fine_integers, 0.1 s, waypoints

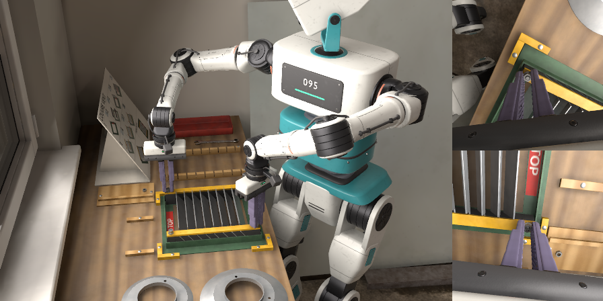R 370 -373 68, 0 0 -100, 74 -67 0, 12. L 313 -44 68, -1 0 -100, 100 -7 -1, 12. Base. Camera 1353 814 1135, -62 -59 -52, -68 73 -1
36968,-37256,6752,-28693,-12743,45,1204,31323,-4413,6820,-22917,-21392,26,1199,0,0,0

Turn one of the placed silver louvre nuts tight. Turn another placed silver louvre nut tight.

36942,-37327,6800,-28672,-12795,42,4,31314,-4410,6828,-22831,-21484,27,0,-3,-5,-3
